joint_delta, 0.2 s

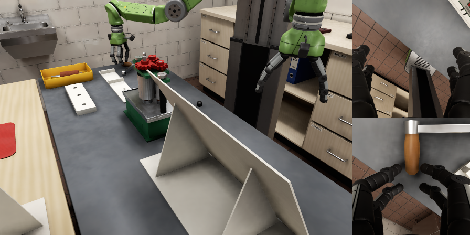R joints 64 -4 43 56 141 117 53, 267 -582 879, 0 1 -100, 91 40 1, 28, tips 18 -22 146, 18 22 145, -18 22 146, -18 -22 145. L joints 20 -20 81 55 113 156 -159, 455 335 1060, 0 0 -100, 32 -95 0, 126, tips 18 74 147, 18 -74 147, -18 -74 147, -18 74 147. Torso joints 833. Base. Camera 1094 508 1345, -65 -56 -52, -65 76 -1

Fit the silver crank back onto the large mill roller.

R500508477497517468517504t500498501i500502501m500503501r500498501 L500499500500500500500500
